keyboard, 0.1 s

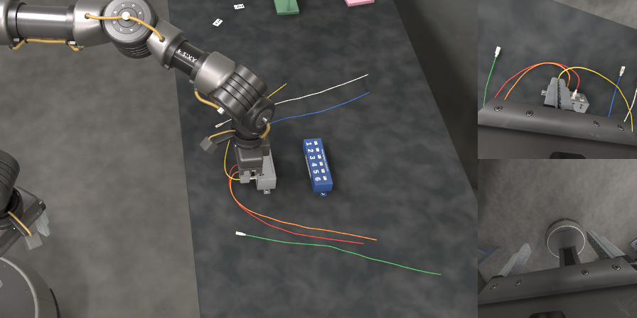R -351 1048 637, 0 100 0, -51 0 -86, 110. L 39 1191 925, -2 100 -1, -15 0 99, 3. Camera 1229, 2 78 63, 100 -2 0

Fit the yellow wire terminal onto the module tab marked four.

L> z15
